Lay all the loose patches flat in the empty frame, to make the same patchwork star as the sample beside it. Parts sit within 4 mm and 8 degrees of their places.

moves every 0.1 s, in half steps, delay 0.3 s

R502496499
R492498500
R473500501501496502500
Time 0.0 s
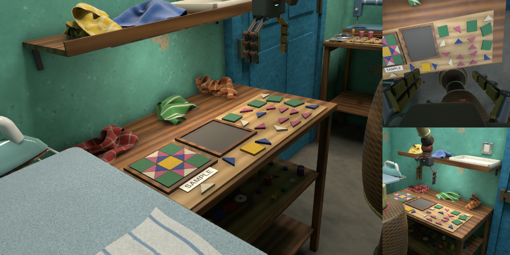C525 R555565499500600499578500563132e613421453

R444504501501492502500
R415506501500490500500
R402508500500490500500
R406508501499490502500
R430504499499492502500
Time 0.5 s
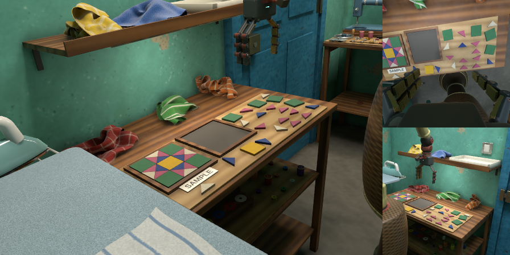C525 R543566500500600500575500567132e605425455

R459500499499494502500
R481496501
hold
hold
hold
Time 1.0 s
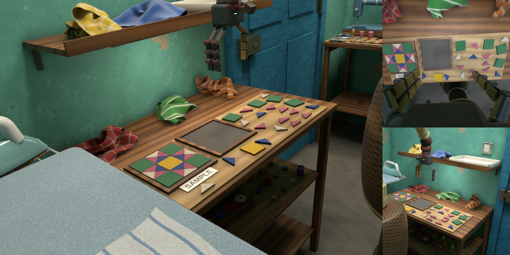C525 R526568500501600500570500571132e595430458

hold
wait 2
R504494499
hold
R504494499
hold
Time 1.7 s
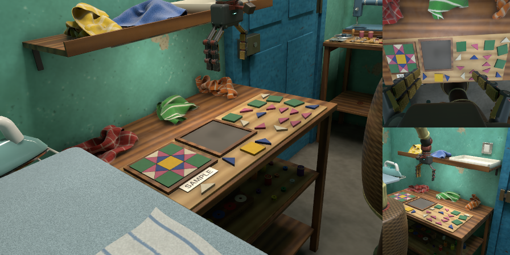C525 R526568500500600500570500571132e595430458

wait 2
R504510507500500500460
R503526518501498498460
R506550531501498498460
R507566541500498500500
R510574546499498502460
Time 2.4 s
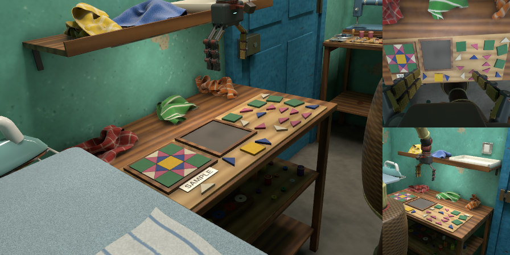C525 R526569501500600500570500571132e593432460

R510572546501496502460
R510572546501496502460
R508572546502498501460
R508572546502498501465
R509572544502496501500
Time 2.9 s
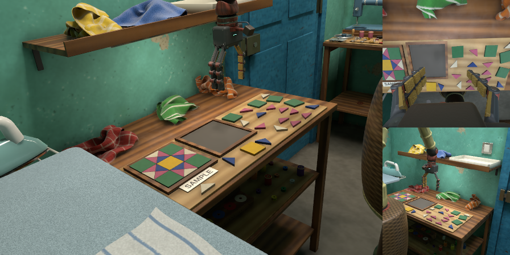C525 R528588513501600499568500573102e585444472

R509566542
R506556537501498502500
R505538526501498502500
R506522514
R503506505
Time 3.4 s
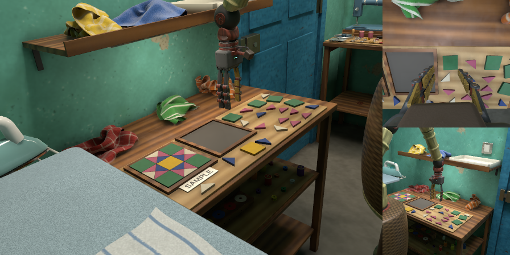C525 R529608525501600499566500575063e580459483

hold
R502496501
hold
hold
hold
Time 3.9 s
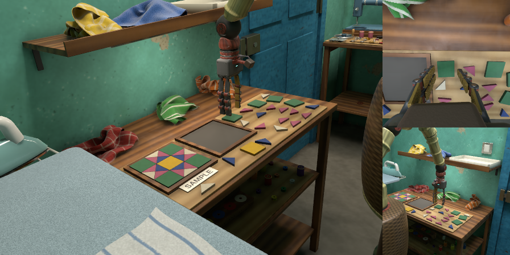C525 R529613528501600499566500575063e579461485

R502506499
R502516499
R502522499
R502520501
R502514499
R502508499
